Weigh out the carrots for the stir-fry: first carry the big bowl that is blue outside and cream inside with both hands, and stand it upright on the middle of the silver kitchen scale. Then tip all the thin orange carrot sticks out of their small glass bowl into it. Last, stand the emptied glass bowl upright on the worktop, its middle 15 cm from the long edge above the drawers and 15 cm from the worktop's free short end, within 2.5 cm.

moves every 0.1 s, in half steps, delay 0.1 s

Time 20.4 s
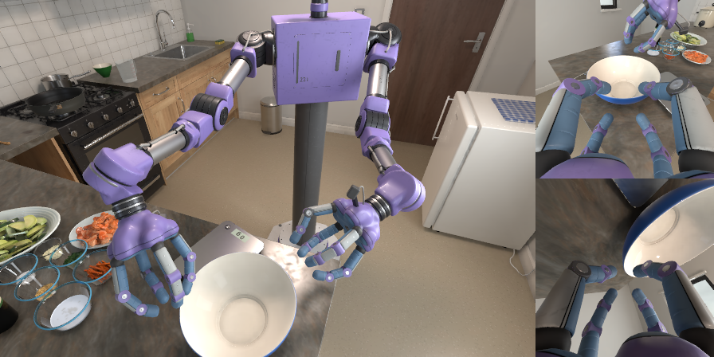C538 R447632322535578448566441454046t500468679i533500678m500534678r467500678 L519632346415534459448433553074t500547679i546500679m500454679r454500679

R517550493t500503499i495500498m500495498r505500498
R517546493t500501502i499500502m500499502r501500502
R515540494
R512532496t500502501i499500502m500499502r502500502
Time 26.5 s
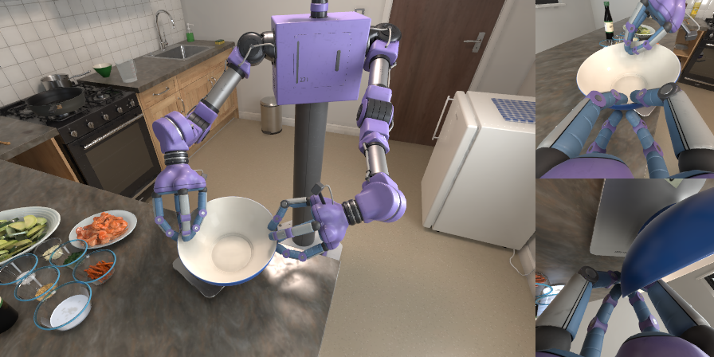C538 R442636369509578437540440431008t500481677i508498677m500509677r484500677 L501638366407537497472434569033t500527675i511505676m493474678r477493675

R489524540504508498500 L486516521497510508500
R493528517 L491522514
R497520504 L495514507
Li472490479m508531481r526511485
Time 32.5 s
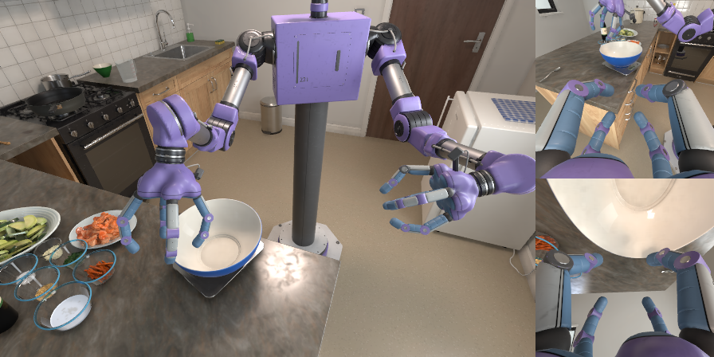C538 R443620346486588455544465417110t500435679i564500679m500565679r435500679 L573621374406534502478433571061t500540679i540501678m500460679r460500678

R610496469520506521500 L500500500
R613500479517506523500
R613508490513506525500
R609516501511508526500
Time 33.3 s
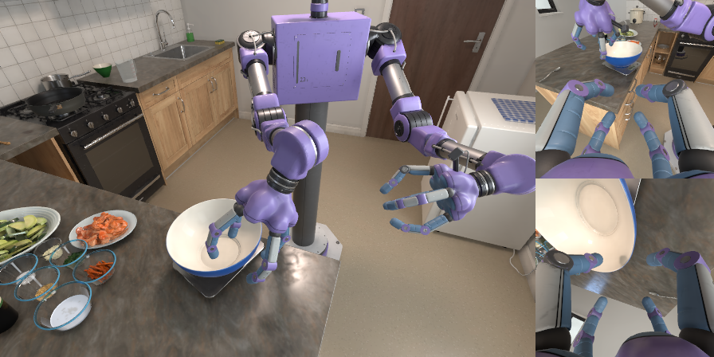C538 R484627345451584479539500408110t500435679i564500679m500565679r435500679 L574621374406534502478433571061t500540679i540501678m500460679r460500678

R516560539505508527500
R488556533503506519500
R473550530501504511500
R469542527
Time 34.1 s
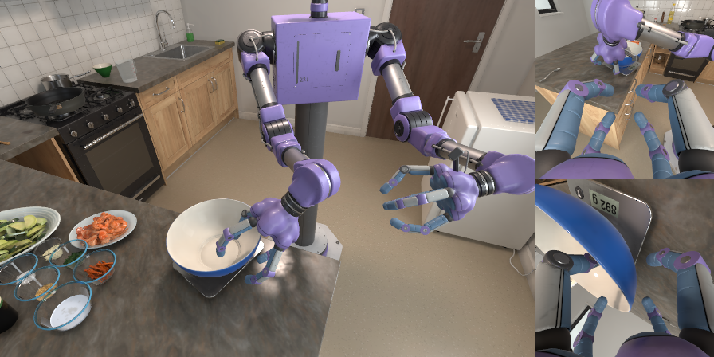C538 R480646358435574485532510406110t500435679i564500679m500565679r435500679 L574621374406534502478433571061t500540679i540501678m500460679r460500678

hold
R498506501
R499514503
R498516505
R497514506
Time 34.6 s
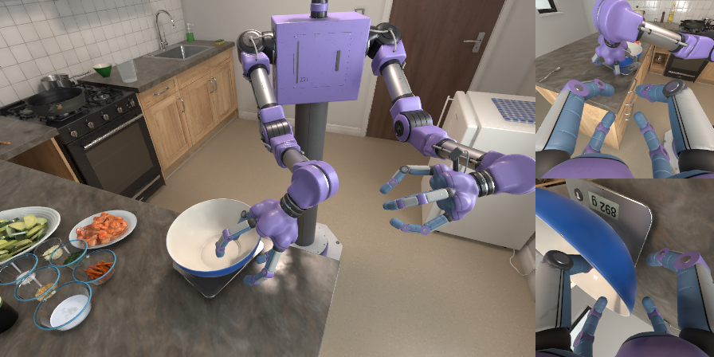C538 R479647358435574486532510406110t500435679i564500679m500565679r435500679 L573621374406534502478433571061t500540679i540501678m500460679r460500678

R494512505
R492510506
R489506508
R485502510
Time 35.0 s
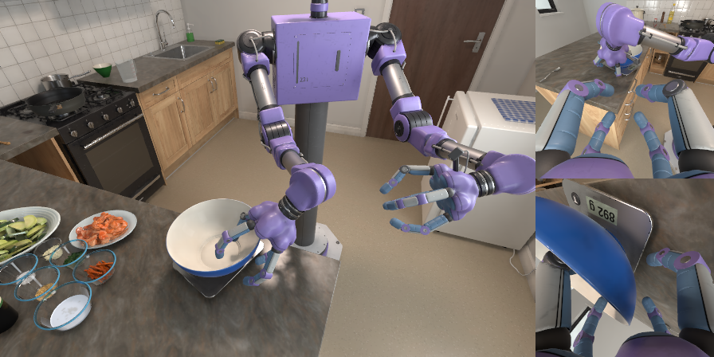C538 R478650360435574486532510406110t500435679i564500679m500565679r435500679 L573621374406534502478433571061t500540679i540501678m500460679r460500678

R482500509500498500500
R479500511500496500500
R473500512501496502500
R465500514501496502500
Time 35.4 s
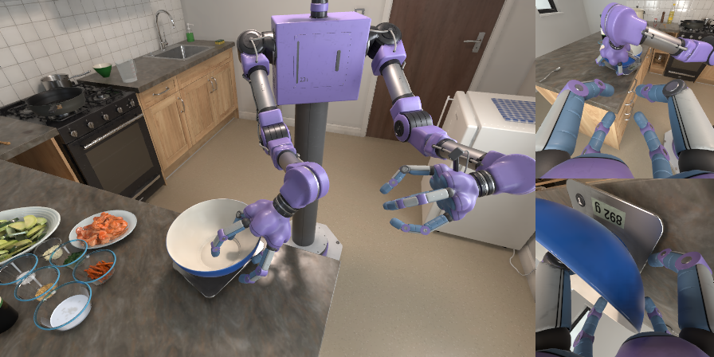C538 R475650362435575484534510406110t500435679i566503678m500565679r435500679 L574621374406534502478433571061t500540679i540501678m500460679r460500678

R459504517502496504500i496495501
R455506517502494504500i494490501
R452504516503494505500i492486501 L500500500
R452504516504494507500i490484501 L500500500
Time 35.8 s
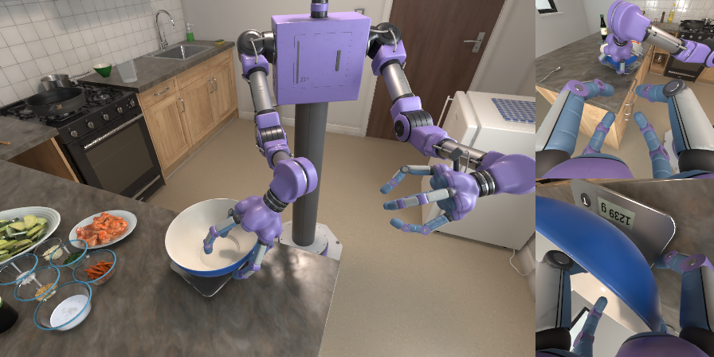C538 R470650364437576482537508407110t500435679i571511678m500565679r435500679 L574621374406534502478433571061t500540679i540501678m500460679r460500678

R457502516502494508500i489483501
R464502512501494506500i487484500
R475502509i486487500 L498500501
Ri486487499
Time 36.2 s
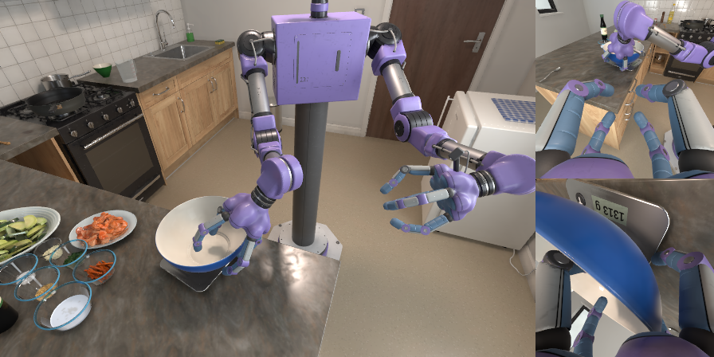C538 R463650367438576480540508409110t500435679i571503679m500565679r435500679 L574621374406534502478433571061t500540679i540501678m500460679r460500678

Ri486489499
Ri486490499
R492498502
Ri487493498
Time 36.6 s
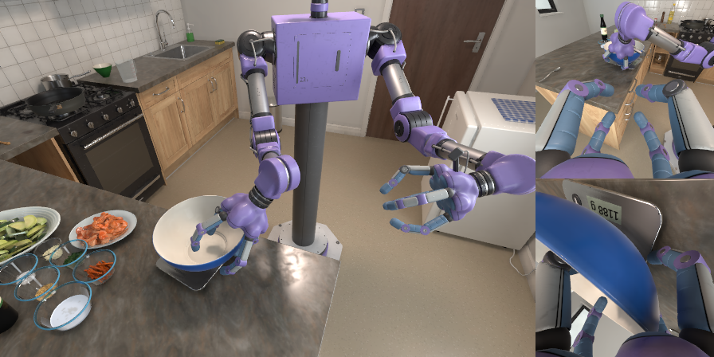C538 R462651367437575480540509409110t500435679i567498680m500565679r435500679 L573621374406534502478433571061t500540679i540501678m500460679r460500678

Ri488494498
Ri490495498
Ri490496498
R496496500i491497498
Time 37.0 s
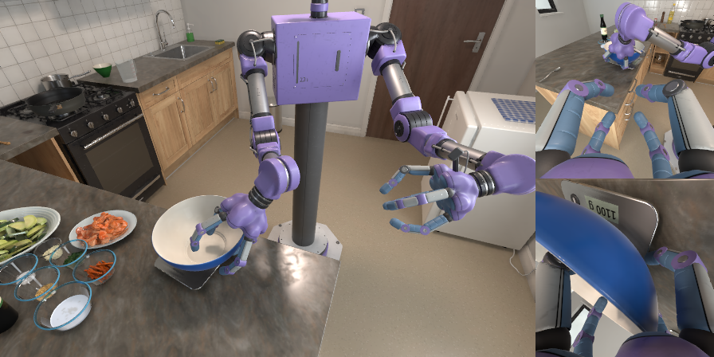C538 R461651367437575480540509409110t500435679i563495679m500565679r435500679 L573621374406534502478433571061t500540679i540501678m500460679r460500678

Ri492498498
Ri492499498
Ri493500498
hold
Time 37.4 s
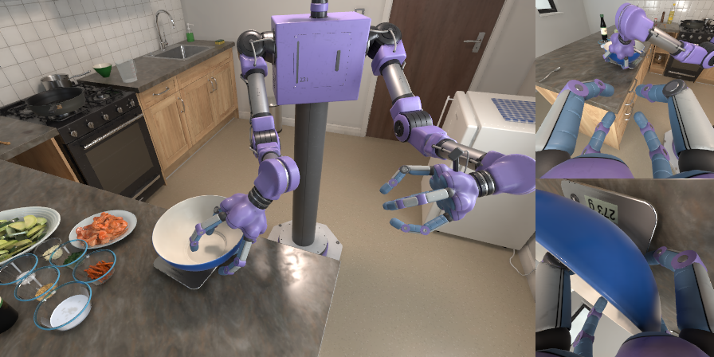C538 R461651367436574480540510409110t500435679i563495679m500565679r435500679 L573621374406534502478433571061t500540679i540501678m500460679r460500678

Ri493501498
Ri493502498
Ri493503498
hold
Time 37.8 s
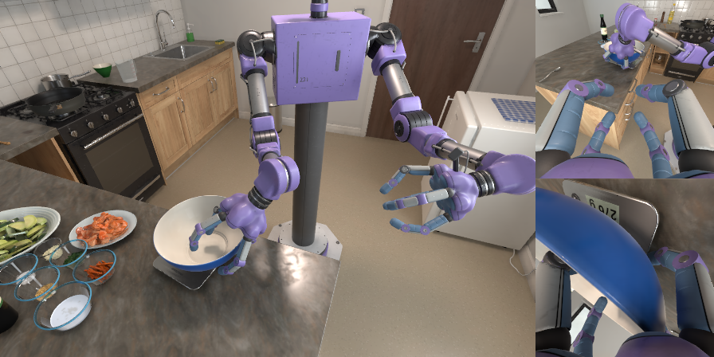C538 R461651367436574480540510409110t500435679i564497679m500565679r435500679 L574621374406534502478433571061t500540679i540501678m500460679r460500678

Ri494502498
hold
hold
Ri494500499
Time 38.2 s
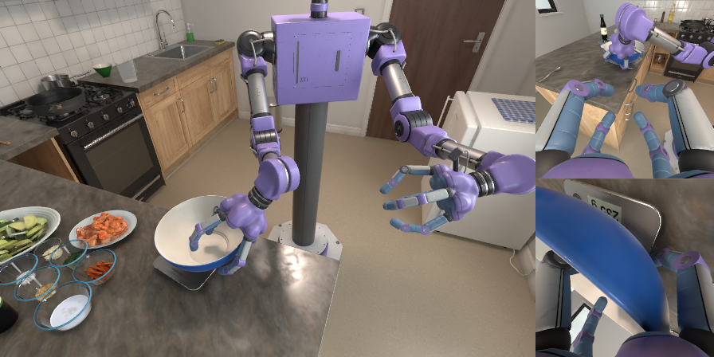C538 R461651367436574480540510409110t500435679i564500678m500565679r435500679 L574621374406534502478433571061t500540679i540501678m500460679r460500678

Ri494500499
hold
hold
hold
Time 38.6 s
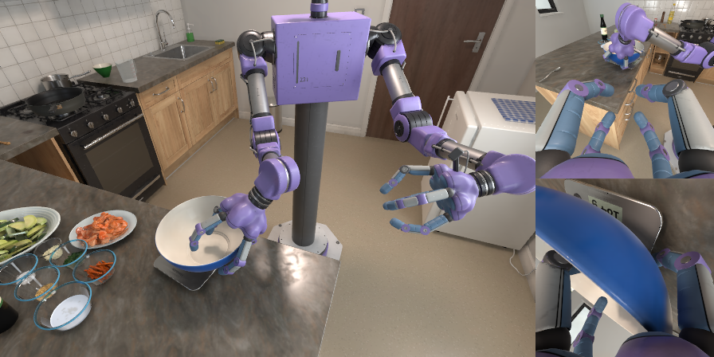C538 R461651367436574480540510409110t500435679i564501678m500565679r435500679 L574621374406534502478433571061t500540679i540501678m500460679r460500678

Ri495499500
R496498502
R487498505502498499500
R472498508i495498499
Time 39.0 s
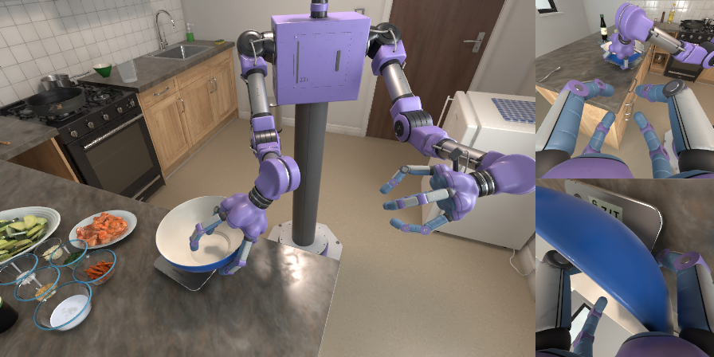C538 R461650367436574480540510409110t500435679i564501679m500565679r435500679 L574621374406534502478433571061t500540679i540501678m500460679r460500678

R461498512500496500500
R454500515501494502500i493495500m500499500
R450502517501492502500 L500500500
R452502516502490504500
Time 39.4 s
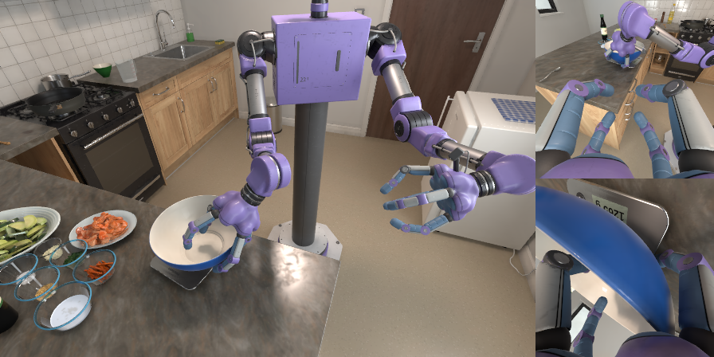C538 R455650369437575478542509410111t500435679i567506678m500566679r435500679 L574621374406534502478433571061t500540679i540501678m500460679r460500678

R448502518502490504500i491492500m499498500
R449502520502490504500
R449504520503490505500i490490500
R455502517502488504500i490489500m500498500
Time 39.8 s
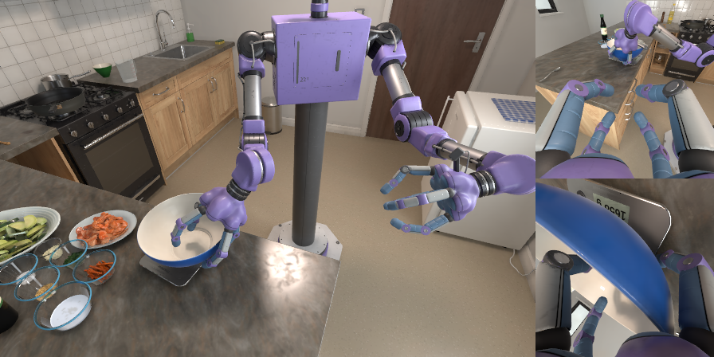C538 R447650372439575474548509412111t500435679i567507679m500565679r435500679 L574621374406534502478433571061t500540679i540501678m500460679r460500678

R458504515502490504500i489489500 L498500501
R468502512503492505500i489488499m500499500
R491500505i489487499
R512498498i489486499m500501500
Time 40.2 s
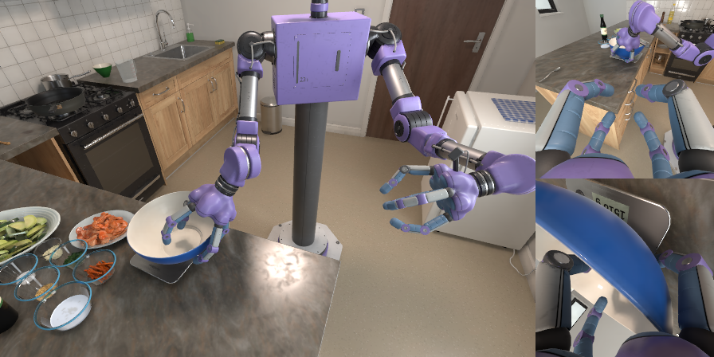C538 R441650374441575471553509416109t500435679i566506679m500564679r435500679 L574621374406534502478433571061t500540679i540501678m500460679r460500678

R531488495i489487498
R544478497501498502500
R552468500i492494498
R552468504i503504501
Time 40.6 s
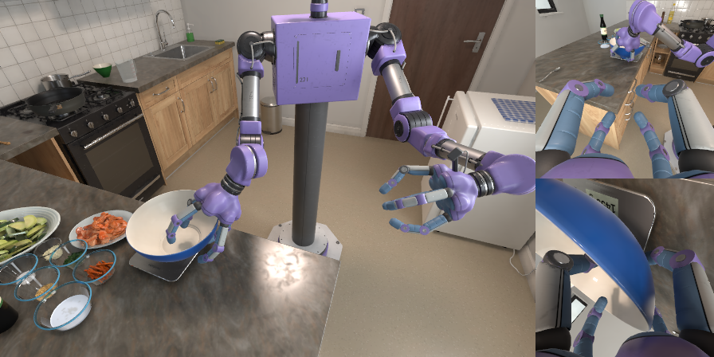C538 R446648373440574470553510416110t500435679i557491678m500565679r435500679 L573621374406534502478433571061t500540679i540501678m500460679r460500678

R551466507i507506501 L499500498
R545470508i508510501
R528482506
hold
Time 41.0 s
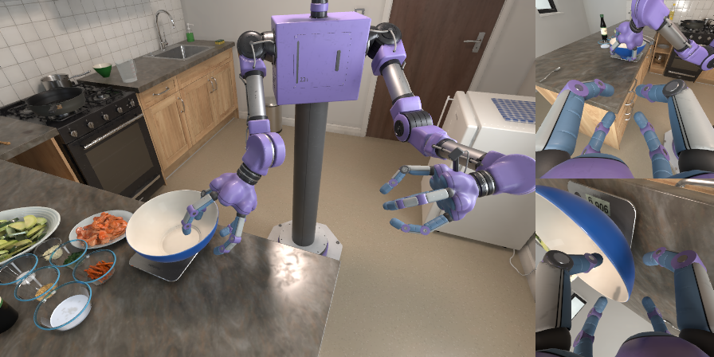C538 R457641375440574470554510416110t500435679i562496679m500565679r435500679 L573621374406534502478433571061t500540679i540501678m500460679r460500678

hold
hold
hold
R501500506t500507500i493500500m500493500r507500500
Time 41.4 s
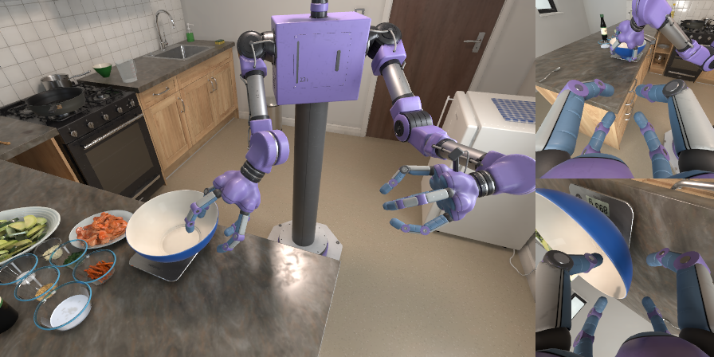C538 R458640375440574471554511416110t500435679i564500679m500565679r435500679 L573621374406534502478433571061t500540679i540501678m500460679r460500678

R504500512500498500500t500512500i488500500m500488500r512500500
R506498515t500512500i488500500m500488500r512500500
R505498518501496497500t500512500i488500500m500488500r512500500
R505500518501494497500t500512500i488500500m500488500r512500500
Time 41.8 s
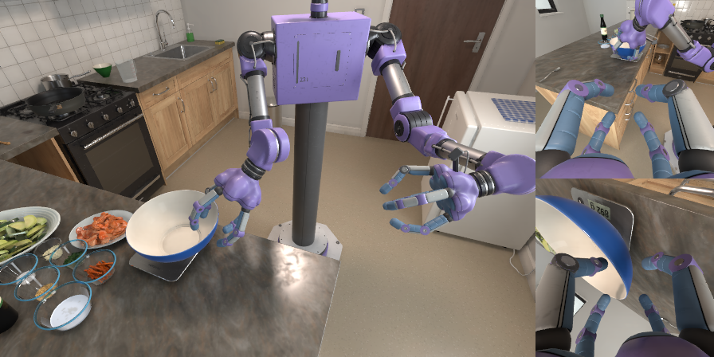C538 R459640377440574470555511417086t500448679i553500679m500553679r447500679 L573621374406534502478433571061t500540679i540501678m500460679r460500678

R504500516499492498500t500512500i488500500m500488500r512500500
R503500514500490500500t500512500i488500500m500487500r512500500
R503500514502490499500t500510500i488500500m500487500r512500500
R503500514501490497500t500506498i491500497m500491497r509500497
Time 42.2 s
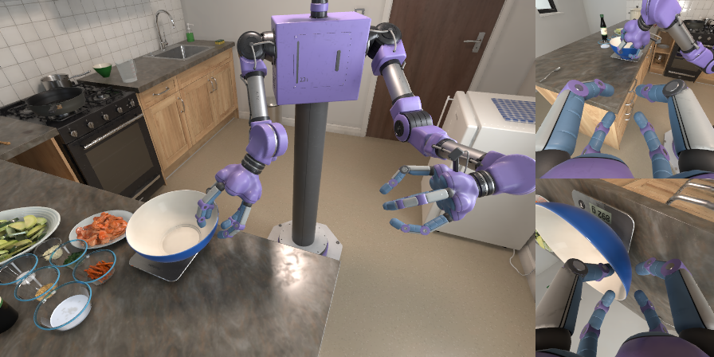C538 R459639381443575466560510421056t500464679i538500679m500539679r461500679 L573621374406534502478433571061t500540679i540501678m500460679r460500678

R503502514501490497500t500503500i496500500m500495500r504500500
R501502511501488497500t500506498i492500497m500491497r508500497
R500502509501488497500t500512495i483500493m500483493r517500493
R500504509501488497500t500501499i498500499m500497499r502500499
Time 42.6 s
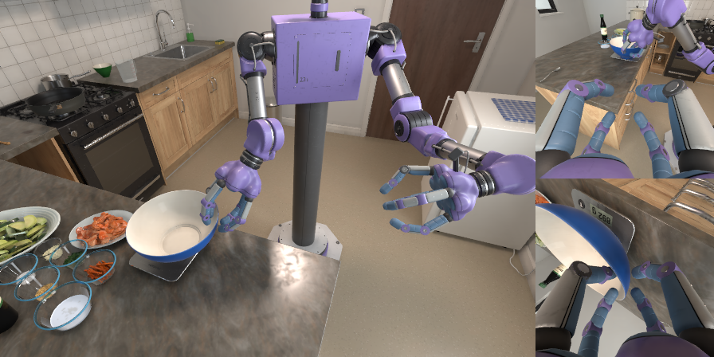C538 R460640383448576462567509426037t500471677i529500677m500528677r471500677 L573621374406534502478433571061t500540679i540501678m500460679r460500678

R500504509501488497500t500495503i507500504m500507504r494500504
R499504507501490497500t500493504i511499506m500511505
R498506505501490497500i506500503
R497508504501490497500i501500500
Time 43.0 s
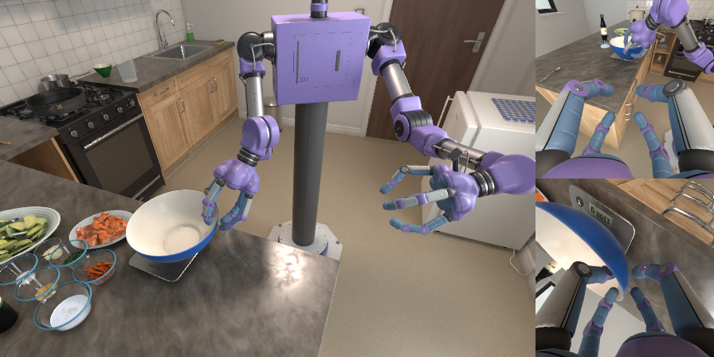C538 R460641385452577458573508432042t500469679i532500679m500530679r469500679 L573621374406534502478433571061t500540679i540501678m500460679r460500678

R496512505501492497500r499500500
R496510502502494499500
hold
hold
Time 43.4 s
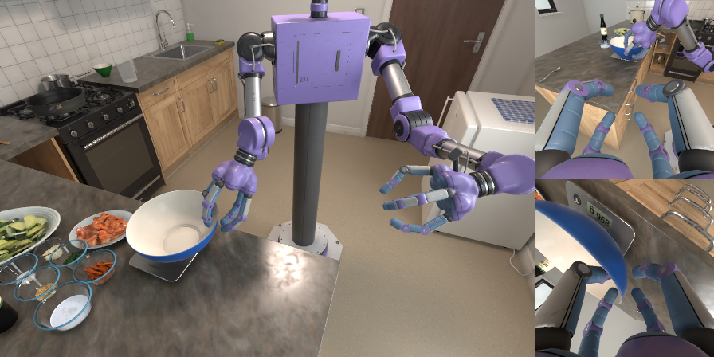C538 R460643385455578456577508436044t500469679i532500679m500532679r468500679 L573621374406534502478433571061t500540679i540501678m500460679r460500678

Rt500506500i495500500m500495500r505500500
hold
Rt500506500i495500500m500494500r506500500
Rt500506500i495500500m500494500r506500500
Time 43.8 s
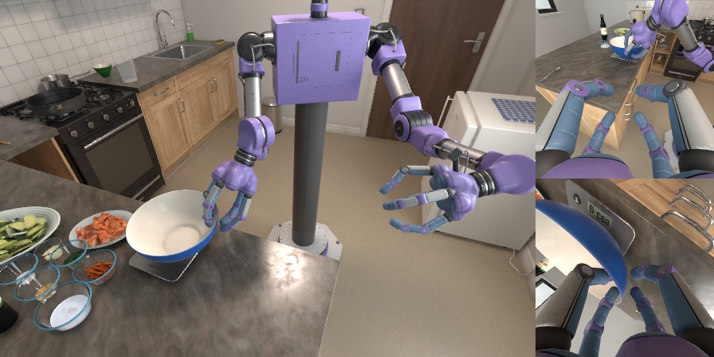C538 R460643385456578456577508436035t500474679i528500679m500528679r472500679 L573621374406534502478433571061t500540679i540501678m500460679r460500678

Rt500506500i495500500m500494500r506500500
Rt500506500i495500500m500494500r506500500
Rt500506500i494500500m500494500r506500500
Rt500506500i494500500m500498500r506500500
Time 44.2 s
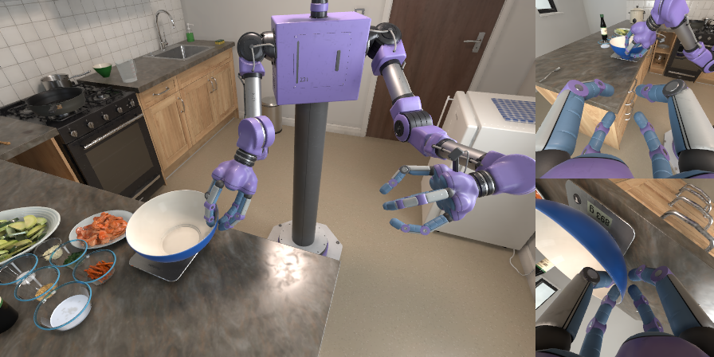C538 R460643385456578456577508436021t500481679i522500679m500522680r479500679 L573621374406534502478433571061t500540679i540501678m500460679r460500678

Rt500506500i494500500m500499499r506500500
Rt500507499i499500499r507500499
Rt500507499r507500499
Rt500508499m500499499r501500499
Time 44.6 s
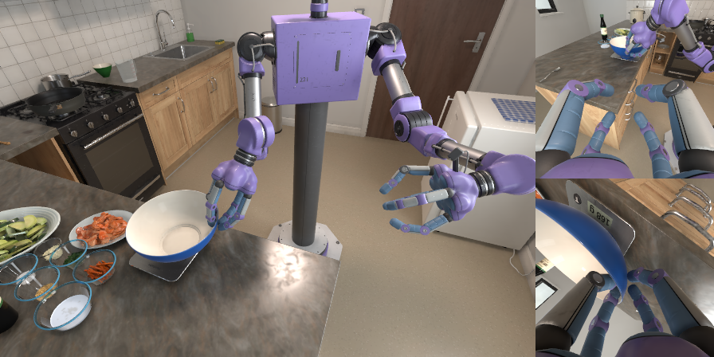C538 R460643385456578456577508436016t500487680i519501680m500522680r485500680 L573621374406534502478433571061t500540679i540501678m500460679r460500678

Rt500506496i489499495m500490495r508500495
Rt500514490i476500487m500476487r521500487
Rt500521484i466500478m500465477r532500477
Rt500523484i466500476m498466477r533501476
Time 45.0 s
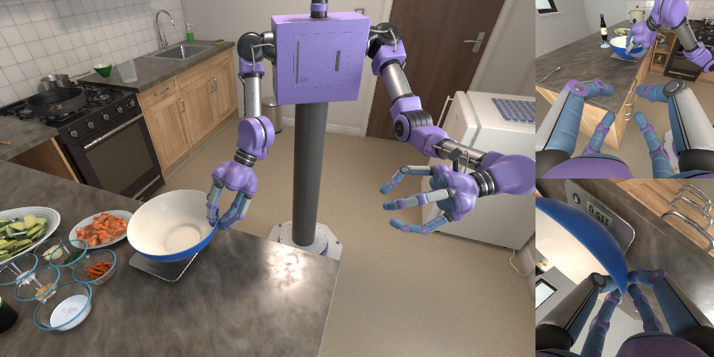C538 R460643385456578456577508436009t500490679i517501678m503518678r488500678 L573621374406534502478433571061t500540679i540501678m500460679r460500678

Ri467500477m493471481 L501500502
Rm491473483
Rt500517489i475499484m490480489r525501483
Ri474499483m490479488r526501482
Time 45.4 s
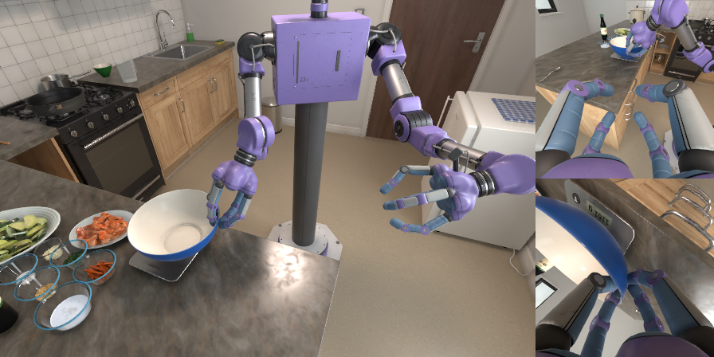C538 R460643385456578456577507436006t500491678i515501678m505516676r489500678 L574621374406534502478433571061t500540679i540501678m500460679r460500678

Rt501519487i471499480m489475485r529501479
Rt501522485i468498477m489472482r532501476
R496498500t501522485
R490496498t501522485m488473482
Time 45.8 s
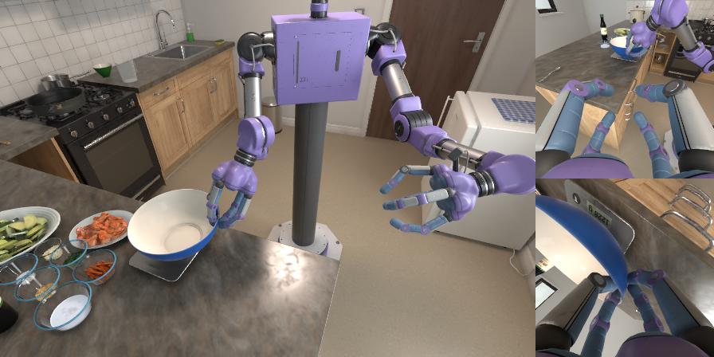C538 R460643385456578456577507436006t500491678i515501678m505516676r489500678 L574621374406534502478433571061t500540679i540501678m500460679r460500678

R482496496500500500500t501522485
R479498495
R478500496t501522485m487473483
R480500497t501522485
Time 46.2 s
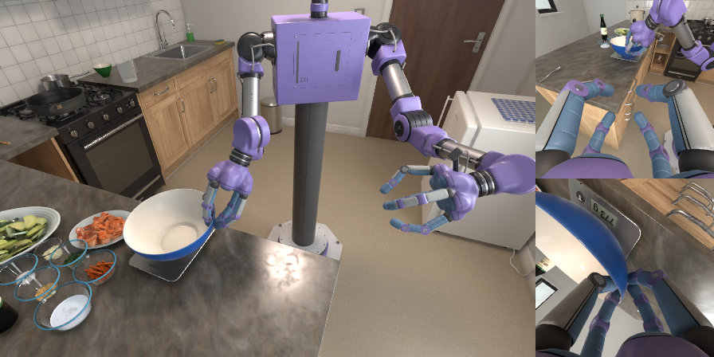C538 R457642384456578456577507437006t500491678i515501678m504516676r489499678 L574621374406534502478433571061t500540679i540501678m500460679r460500678

R485500497500498500500t501522485i469497478m487473483
Rt502522485m486473483r533501475
R496500500t502522485r533502475
Rt502520487i472496481m486477486r530502478
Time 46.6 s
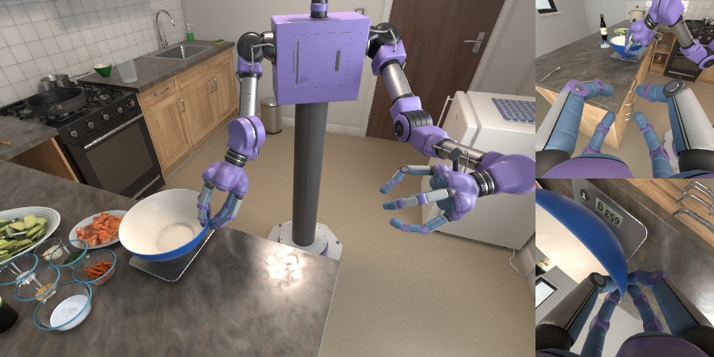C538 R454642384457578455578507437006t500491678i515501678m503516676r489499678 L574621374406534502478433571061t500540679i540501678m500460679r460500678

Rt502516489i477496485m485481489r526502482
Rt501513491i481497488m494484491r521502486
Rt500505498i493499497m496494498r508501496
Rt500499500i501500500m500501500r499500500
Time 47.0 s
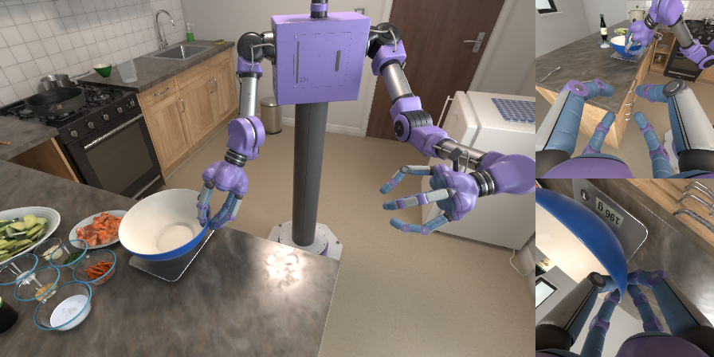C538 R454642384457578455578507437007t500490678i515501678m504516677r488499678 L574621374406534502478433571061t500540679i540501678m500460679r460500678

Rt500497500i502500500m500503500r497500500
Rt500496499i504500499m499504499r496500499
Rt500484502i514498499m497516501r486501500
Rt500486500i514498498m495518501
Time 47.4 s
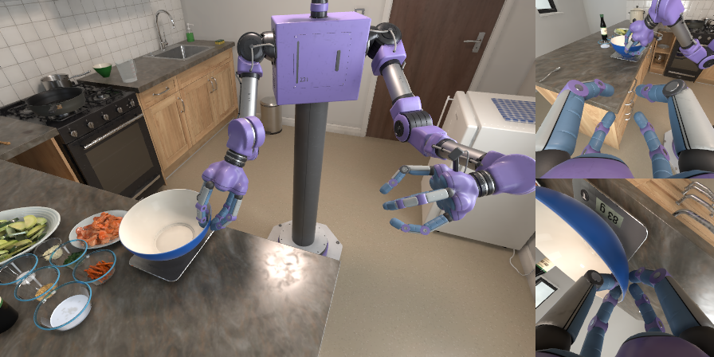C538 R454642384457578455578507437016t500486678i522502679m504521677r484499678 L574621374406534502478433571061t500540679i540501678m500460679r460500678

Rt500490500i513498499m496513502
Ri502499501m499501501
Ri496500501m500493501
Rt500499500
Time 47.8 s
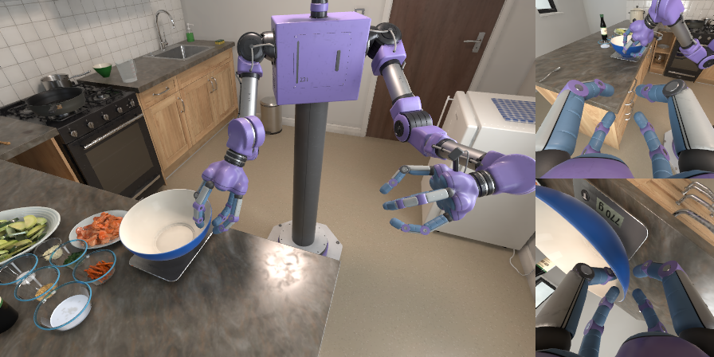C538 R454642384457578455578507437042t500472679i533500678m500534679r472499679 L574621374406534502478433571061t500540679i540501678m500460679r460500678

hold
R503498501
R508482503
R514462506
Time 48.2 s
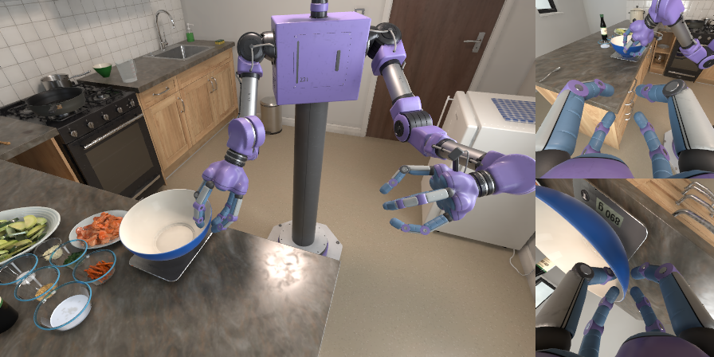C538 R454642384457578455578507437037t500472679i529500678m500528679r472499679 L574621374406534502478433571061t500540679i540501678m500460679r460500678

R524442508500502500500
R525430505i497499499
R512430480504506498500
R491438453504508495500i500499500m500499500
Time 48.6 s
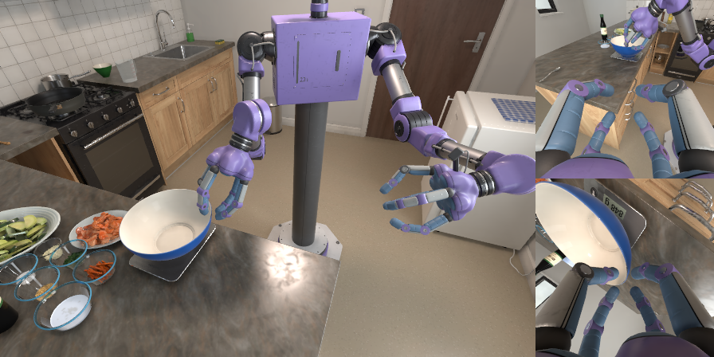C538 R459629385456578455577507436037t500472679i529500679m500528679r472499679 L574621374406534502478433571061t500540679i540501678m500460679r460500678

R463462434504508495500t500503499i496500498m500495498r505501498 L499500498
R439482431504506495500t500501500i501500500m500499500r500501500
R423496432505506493500t500503499i496500499m500496498r504500499
R416500436506504490500t500505498i493500498m500492497r507500497
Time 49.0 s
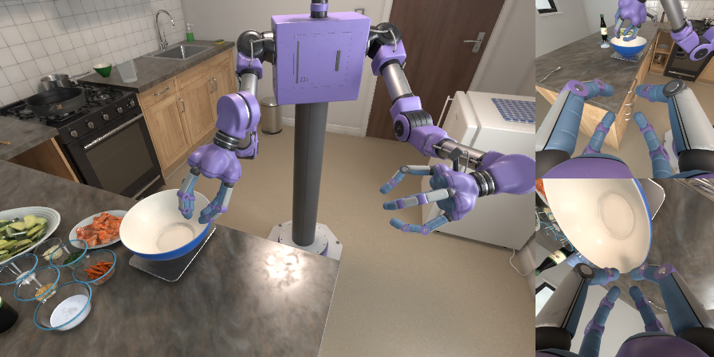C538 R450622371457581461573507432033t500473678i527500678m500526678r474500678 L573621374406534502478433571061t500540679i540501678m500460679r460500678

R413500442506502490500t500500501i500500501m500501501r499500501
R408500449505502488500m500504502
R405502457506502486500
R401504466505500484500t500499500
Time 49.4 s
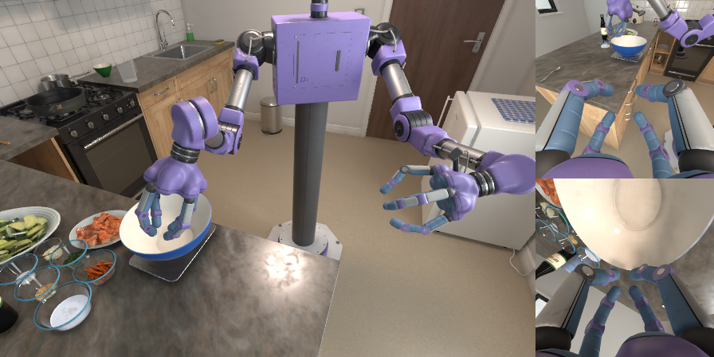C538 R431622360463587468572505431032t500474679i526500678m500525679r475500678 L574621374406534502478433571061t500540679i540501678m500460679r460500678

R398504477505500484500
R396504487504500482500
R394506497504498482500
R393510507504498482500
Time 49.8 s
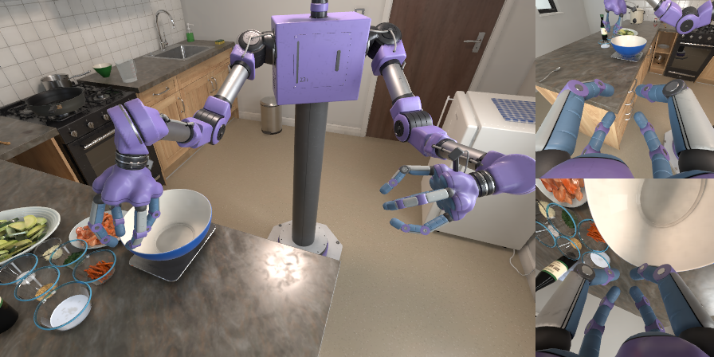C538 R411623355474593472572499430033t500474679i527500679m500526679r474500679 L574621374406534502478433571061t500540679i540501678m500460679r460500678

R397514518505498484500
R400518528505498484500
R406526536508498485500
R412534544508500485500
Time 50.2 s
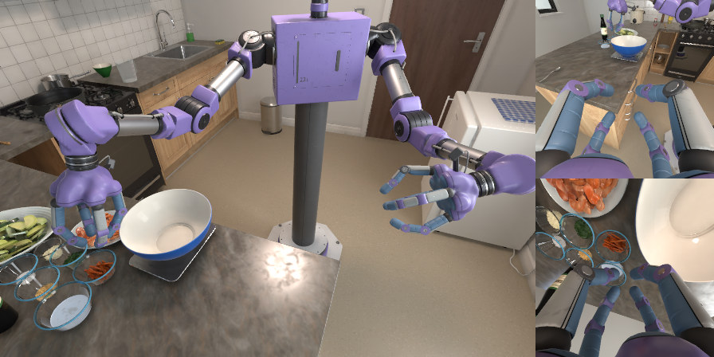C538 R389626360487596477572493431033t500474679i527500679m500526679r474500679 L574621374406534502478433571061t500540679i540501678m500460679r460500678

R428544552510500488500
R439552557511498490500
R466556547511498494500
R486552534508500498500
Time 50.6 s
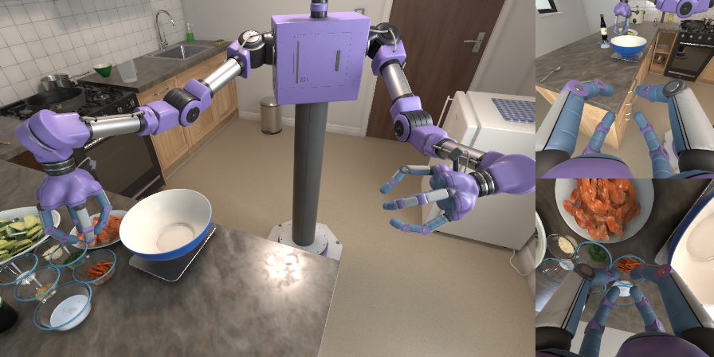C538 R375636371496599484572491432033t500473679i527500679m500526679r474500679 L573621374406534502478433571061t500540679i540501678m500460679r460500678

R498532517504500500500
hold
hold
hold
hold
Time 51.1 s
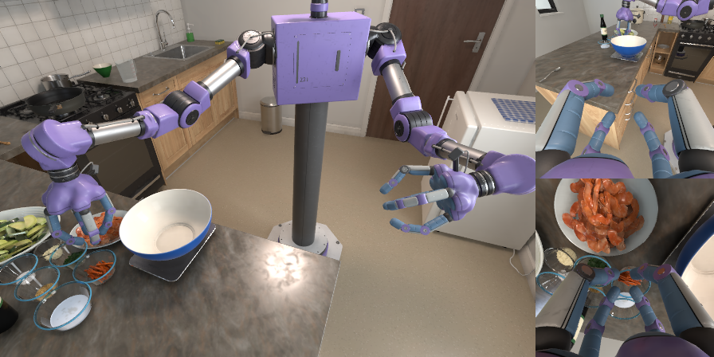C538 R375642374497599487572493431033t500473679i527500679m500526679r474500679 L574621374406534502478433571061t500540679i540501678m500460679r460500678

R505518497
R508538494
R510546493
R507540492
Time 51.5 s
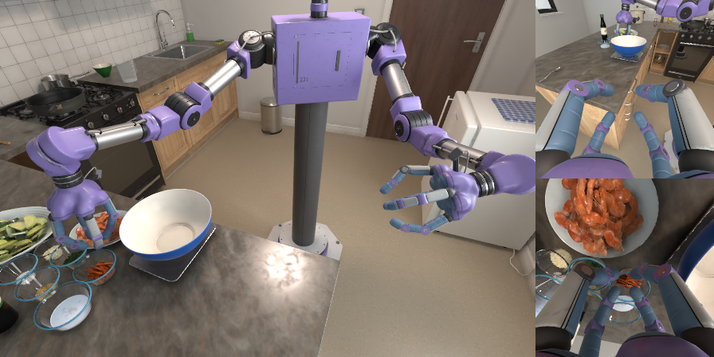C538 R376647373497599487572493431033t500473679i527500679m500526679r474500679 L573621374406534502478433571061t500540679i540501678m500460679r460500678

R508536494
R508532494t500505500i496500500m500495500r505500500
R506528495
R504522495t500505500i495500500m500495500r505500500
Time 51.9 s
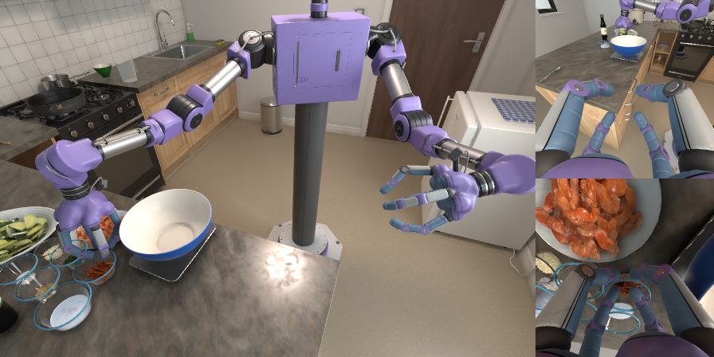C538 R377654372497599487572493431029t500476679i525500679m500524679r476500679 L573621374406534502478433571061t500540679i540501678m500460679r460500678

Rt500505500i495500500m500494500r506500500
R500504500t500505500i495500500m500495500r505500500
Rt500505500i495500500m500494500r506500500
Rt500505500i495500500m500494500r506500500
